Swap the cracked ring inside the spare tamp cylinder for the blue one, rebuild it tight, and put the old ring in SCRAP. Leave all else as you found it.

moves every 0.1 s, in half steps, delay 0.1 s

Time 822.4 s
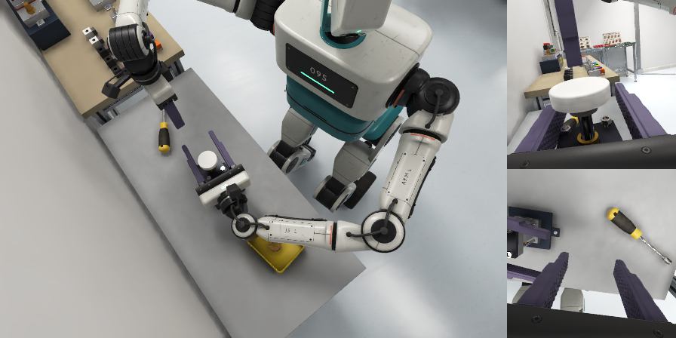C567 R428688370500600500439500580067e421639442 L441697357451500587587500549068e548687292

L524500440
L533500423
L535500427
L528500454e523486488
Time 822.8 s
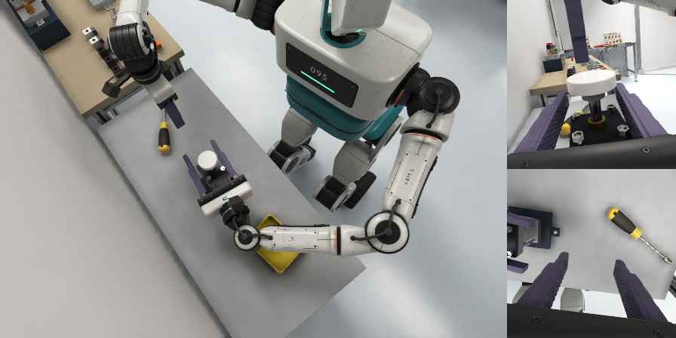C567 R428688370500600500439500580067e421639442 L445697348451499587587500549069e553687290

L518500484e513488493
L510500499e502498498
hold
hold
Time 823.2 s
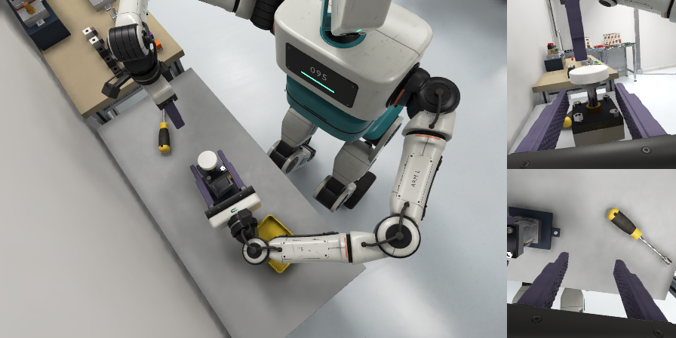C567 R428688370500600500439500580067e421639442 L449697343451499587587500549068e557685288

hold
L508500505
L513500513498502500500
L495500536
